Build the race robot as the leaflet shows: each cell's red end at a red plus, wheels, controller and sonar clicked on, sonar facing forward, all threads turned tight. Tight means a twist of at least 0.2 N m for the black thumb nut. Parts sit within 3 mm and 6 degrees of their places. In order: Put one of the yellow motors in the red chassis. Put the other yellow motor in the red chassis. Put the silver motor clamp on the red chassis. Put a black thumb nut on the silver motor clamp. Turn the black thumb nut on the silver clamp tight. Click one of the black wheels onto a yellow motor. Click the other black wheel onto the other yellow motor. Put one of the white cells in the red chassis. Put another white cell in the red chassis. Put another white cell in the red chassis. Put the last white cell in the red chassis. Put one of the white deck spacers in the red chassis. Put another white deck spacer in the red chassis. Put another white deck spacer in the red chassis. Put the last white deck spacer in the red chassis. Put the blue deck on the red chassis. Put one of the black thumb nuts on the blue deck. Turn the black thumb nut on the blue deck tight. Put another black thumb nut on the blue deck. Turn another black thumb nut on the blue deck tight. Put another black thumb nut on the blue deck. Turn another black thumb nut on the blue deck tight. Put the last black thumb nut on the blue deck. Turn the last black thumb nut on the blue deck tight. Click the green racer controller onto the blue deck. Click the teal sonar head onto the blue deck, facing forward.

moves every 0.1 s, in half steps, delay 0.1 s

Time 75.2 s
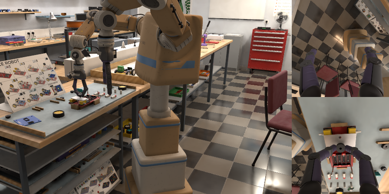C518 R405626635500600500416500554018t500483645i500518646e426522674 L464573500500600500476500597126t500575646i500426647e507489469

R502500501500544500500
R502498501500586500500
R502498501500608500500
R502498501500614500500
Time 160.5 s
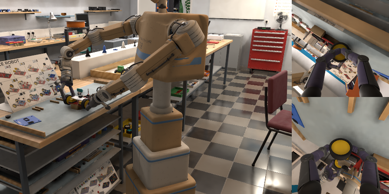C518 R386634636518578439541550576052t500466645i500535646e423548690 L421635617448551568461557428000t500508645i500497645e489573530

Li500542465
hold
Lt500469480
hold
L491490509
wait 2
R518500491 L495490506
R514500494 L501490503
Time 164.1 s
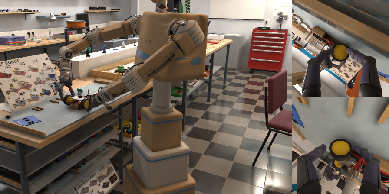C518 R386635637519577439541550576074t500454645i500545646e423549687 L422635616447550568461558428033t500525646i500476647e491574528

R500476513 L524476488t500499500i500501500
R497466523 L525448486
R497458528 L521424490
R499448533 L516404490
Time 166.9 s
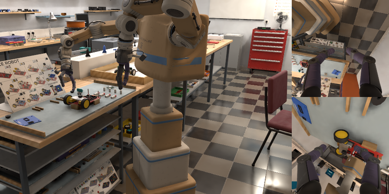C518 R385619647519577439541550576074t500454645i500545646e424538698 L479575515493599508474506404031t500524646i500477647e526497479

L529480448488500489500e513474514
L517488471492500494500e501490507
hold
hold
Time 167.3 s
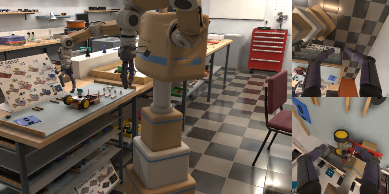C518 R385619647519577439541550576074t500454645i500545646e424538698 L484572506499600501474500403031t500524646i500477647e531491481

hold
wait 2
L504498502
hold
hold
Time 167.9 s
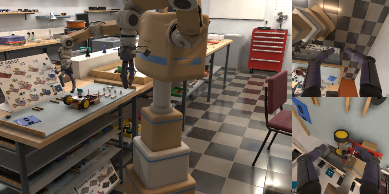C518 R385619647519577439541550576074t500454645i500545646e424538698 L484572506500600500474500403031t500524646i500477647e531490481

hold
Rt500499501i500501501
Rt500493503i500508502
Rt500486503i500518502
Rt500477501i500524500
Rt500480498i500521498
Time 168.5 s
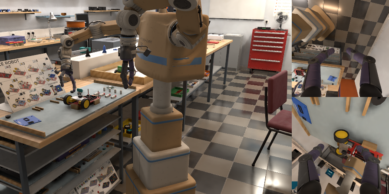C518 R385619647519577439541550576097t500444648i500557649e424538698 L484572506500600500474500403031t500524646i500477647e531490481

Rt500485497i500513498
hold
Rt500498499
hold
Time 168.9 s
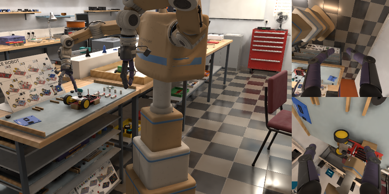C518 R385619647519577439541550576126t500425646i500574647e424538698 L484572506500600500474500403031t500524646i500477647e531490481

R504494500t500511500i500489500
R504488500t500513500i500488500
R504486500t500512500i500489499
Rt500508500i500490499
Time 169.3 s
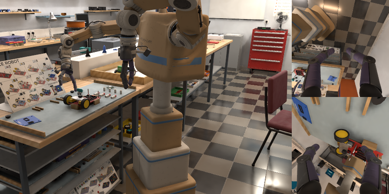C518 R385617647519577439541550576110t500436646i500563647e424538698 L484572506500600500474500403031t500524646i500477647e531490481

Rt500506500i500489500
Rt500505500i500488500
Rt500505500i500488500
Rt500506500i500488496
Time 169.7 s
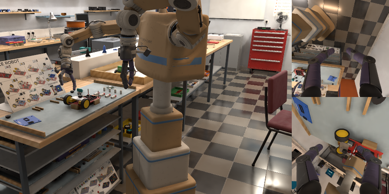C518 R385617647519577439541550576090t500444646i500551647e424537699 L484572506500600500474500403031t500524646i500477647e531490481

Rt500507500i500488491
Rt500508500i500486485
Rt500508497i500489487 B500500497
Rt500508494i500490492 B500500486
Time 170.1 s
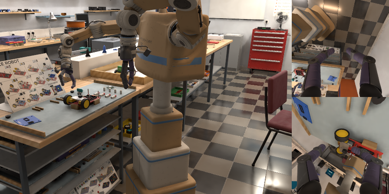C518 R385617647519577439541550576064t500453646i500534635e424537699 L484572506500600500474500403031t500524646i500477647e531490481

R503496499t500508491i500490497 B500500468
Rt500511488i500489499 B499501452
Rt500511489i500495500 B499501440
Rt500509493i500495500 B499501431
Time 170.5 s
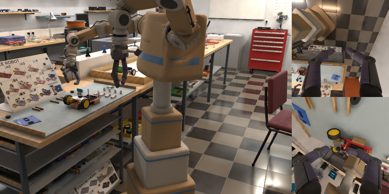C518 R390617660513577438549550572040t500465635i500522630e432537706 L474572510500600500464500407031t500524646i500477647e521490481

Rt500507497 B500502430
Rt500506499 B500502434
Rt500505500 B500501443
Rt500504499i500498499 L503498499500500500500 B499500457
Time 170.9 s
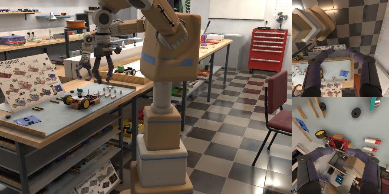C518 R403617684501577436562550561028t500475630i500519630e453537721 L457572521500600500447500415031t500524646i500477647e497490483

Rt500509497i500489495 L503498499 B499500475
Rt500504500i500500501
Rt500504499i500494498
Rt500499502i500505503
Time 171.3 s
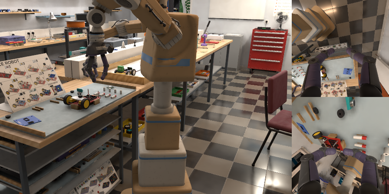C518 R408617691497577436565550557016t500482629i500514629e463537727 L452572526500600500442500418031t500524646i500477647e487490486

hold
hold
hold
R506500497515504497500i500501500
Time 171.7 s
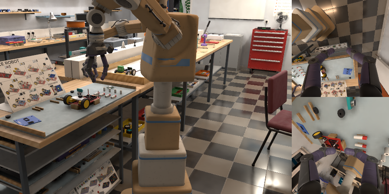C518 R408617691497577436565550557020t500481630i500518631e462537726 L452572525500600500442500418031t500524646i500477647e487490486

R507502495528506494500
R510502494535508493500
R509502496538508492500
R509502496539508493500
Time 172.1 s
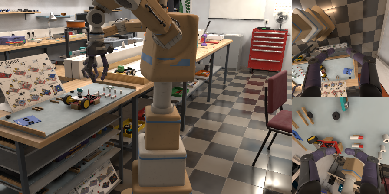C518 R409618691498588452570536562021t500481630i500518631e463535727 L452572525500600500442500418031t500524646i500477647e488490485

R507502495539508495500
R510504494537512494500
R509506496532518494500
R513510496523536490500
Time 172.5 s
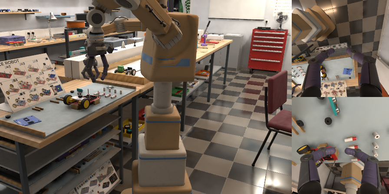C518 R410620691499597476576516563021t500481630i500518631e460532724 L452572525500600500442500418031t500524646i500477647e487490486

R514512498515554488500
R517514498512566486500
R516514499511570488500
R516516499510572489500e489508487
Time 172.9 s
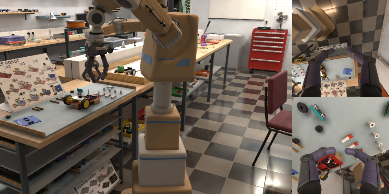C518 R413623691501599487595503531021t500481630i500518631e458534722 L452572525500600500442500418031t500524646i500477647e488490485

R514514498512570490500e492502485
R515514497512572490500e487506482
R517516498512570490500e488500480
R519520498507558486500e478502473
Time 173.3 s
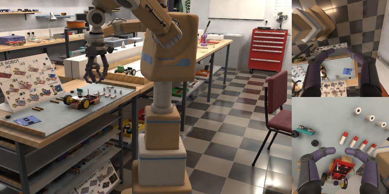C518 R416627691503600494598496481021t500481630i500518631e456535719 L452572525500600500442500418031t500524646i500477647e487490485

R516518499501542480500e477502466
R512512502499524484500
R506502501
hold
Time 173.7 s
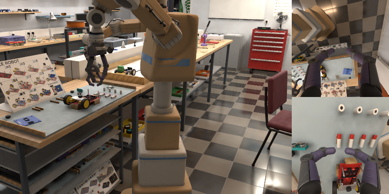C518 R418630691512599494589486457021t500481630i500518631e453536715 L452572525500600500442500418031t500524646i500477647e487490485

hold
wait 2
R502498501
R501498503
hold
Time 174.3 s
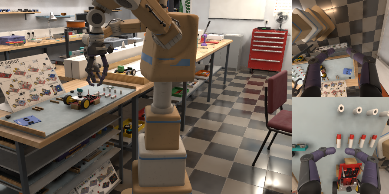C518 R418630691512599494589486457021t500481630i500518631e453536715 L452572525500600500442500418031t500524646i500477647e488490485

hold
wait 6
R506520501500502500500
R509542500
R509550500500502500500
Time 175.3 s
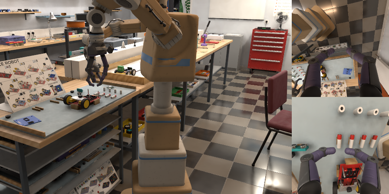C518 R418632691512599494589486456021t500481630i500518631e453537714 L452572525500600500442500418031t500524646i500477647e488490485

R505542498500502500500
R504538500
R504530500
R503516499499500502500
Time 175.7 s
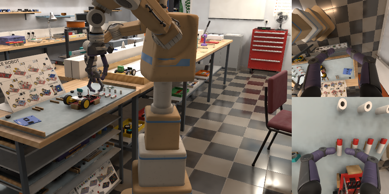C518 R419642691513599494588485455021t500481630i500518631e452543712 L452572525500600500442500418031t500524646i500477647e488490485

hold
hold
hold
Rt500506500i500495500
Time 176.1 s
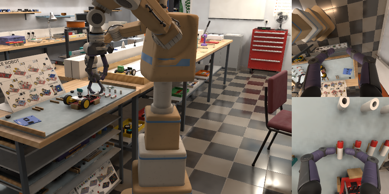C518 R419644691513599493588486455021t500481630i500518631e453544711 L452572525500600500442500418031t500524646i500477647e488490485

hold
Ri500495500
Rt500499500i500495500
Ri500495500
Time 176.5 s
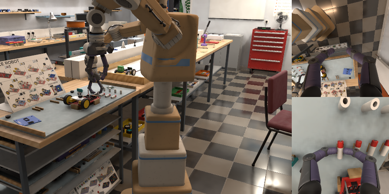C518 R419644691512599493588486455012t500485631i500514631e453544711 L452572525500600500442500418031t500524646i500477647e488490485

Rt500499499i500499499
Rt500502498i500497498
Rt500505497i500495496
Rt500505497i500493496
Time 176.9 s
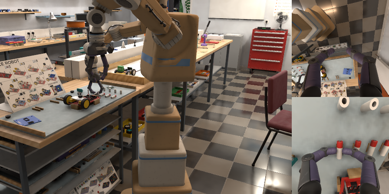C518 R419644691513599493588486455011t500484629i500511630e453544711 L452572525500600500442500418031t500524646i500477647e488490485

Rt500504498
R503486499t500504499i500493497
R503464499
R501444498t500505499
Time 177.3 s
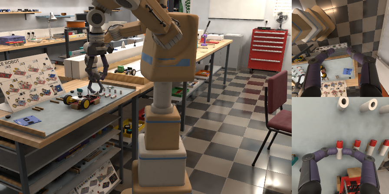C518 R419643691512599493588486455009t500485629i500511630e453544712 L452572525500600500442500418031t500524646i500477647e487490485

R501430494t500505498i500492496
R498418483500500500500
R494410468502500501500e489436490
R490418450503502504500e481432476
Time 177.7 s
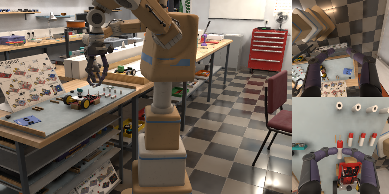C518 R418628689512599494588487455009t500486630i500511630e453536715 L452572525500600500442500418031t500524646i500477647e488490485

R481436427503502506500e473446457
R477464409504502509500
R474486399506502510500
R474510403506502510500
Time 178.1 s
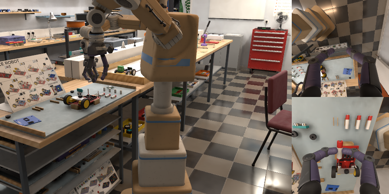C518 R414618674506600496588493454009t500486630i500511630e449526708 L452572525500600500442500418031t500524646i500477647e487490485

R477532414504500509500
R485542434503500508500
R491542457502500505500
R495530479
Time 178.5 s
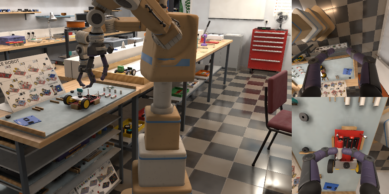C518 R409624657501600500588499453009t500486630i500511630e444530693 L452572525500600500442500418031t500524646i500477647e487490485

R499514493
hold
hold
hold
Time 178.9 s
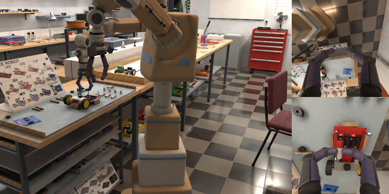C518 R408627656500600500588500453009t500486630i500511630e443533689 L452572525500600500442500418031t500524646i500477647e488490485

hold
hold
R503496504
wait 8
R504516500513502493500
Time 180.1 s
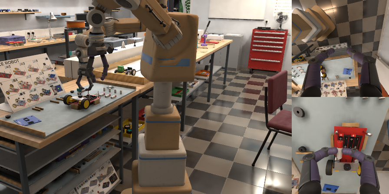C518 R408627656500600500588500453009t500486630i500511630e443533689 L452572525500600500442500418031t500524646i500477647e488490485

R505530498524502488500
R507530495522502489500
R505520496514502494500
R504512500508500497500
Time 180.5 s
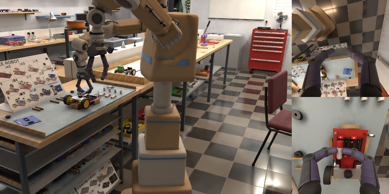C518 R408632656507599511588500452008t500486630i500511630e442537676 L452572525500600500442500418031t500524646i500477647e487490486

R504508502
R503506504
R504504502
R504502497499500502500
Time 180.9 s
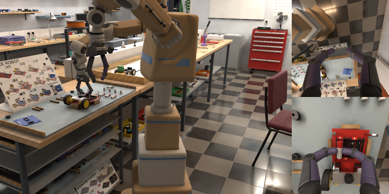C518 R409635656508599515588500452008t500486630i500511630e443539671 L452572525500600500442500418031t500524646i500477647e488490485

R503500499496500503500
R504502502487500507500
R504502505479500510500
R504504505478500511500
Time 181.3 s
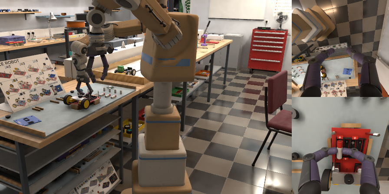C518 R408636655506599511588500452009t500486630i500511630e442539675 L452572525500600500442500418031t500524646i500477647e488490485

R504504505484500510500
R504504502490500506500
R504502502
hold
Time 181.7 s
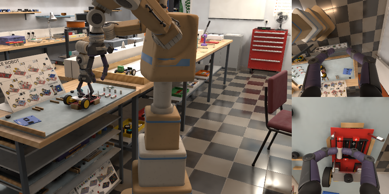C518 R408637655499600500588501452009t500486630i500511630e443539687 L452572525500600500442500418031t500524646i500477647e488490485

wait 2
Rt500504498i500494497
Rt500501499i500498499
Rt500499500i500501500
Rt500497500i500503500
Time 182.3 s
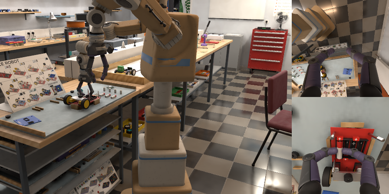C518 R409637655499600499588500452009t500486630i500511630e443539688 L452572525500600500442500418031t500524646i500477647e487490485

Rt500497500
hold
Rt500498501i500503501
Rt500498501
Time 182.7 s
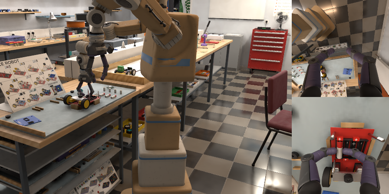C518 R409637655499600499588500452013t500483629i500513630e443539688 L452572525500600500442500418031t500524646i500477647e487490485

hold
R503486504t500498501i500502501
R503472504i500502501
R502454501t500501501i500502501
R503448499t500502500i500501500
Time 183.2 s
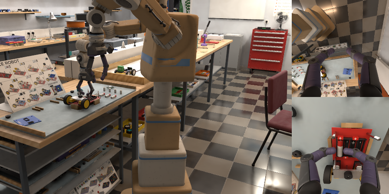C518 R409634656499600499588500452017t500481630i500515630e443538688 L452572525500600500442500418031t500524646i500477647e488490485

R504448502
R504458502
R504474502
hold
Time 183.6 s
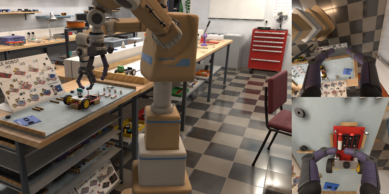C518 R409625655499600499588501452016t500483630i500516630e443532691 L452572525500600500442500418031t500524646i500477647e488490485

hold
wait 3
R504498500
hold
hold
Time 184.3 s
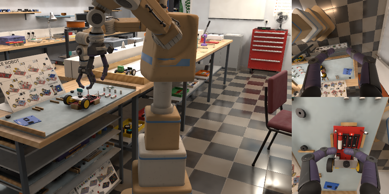C518 R409624655499600499588500452016t500483630i500516630e443531691 L452572525500600500442500418031t500524646i500477647e488490485

hold
R513488518499500497500t500498500i500503500
R524478537497500496500
R538476562497498494500
R550484578496496491500
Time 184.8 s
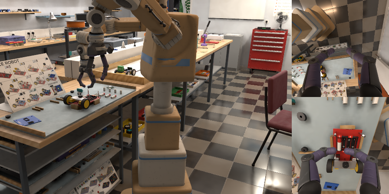C518 R411623658501600499588499452019t500482630i500517630e444530695 L452572525500600500442500418031t500524646i500477647e488490485

R557492590495496488500e532488582
R557502590495496488500
R551520580495496488500
R546538569497496489500
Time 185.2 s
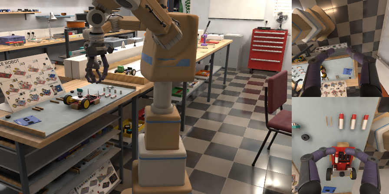C518 R421621675507600496589492455021t500481630i500518631e451528712 L452572525500600500442500418031t500524646i500477647e488490485

R532546551
R520538531499498497500
R511520513
R507506504
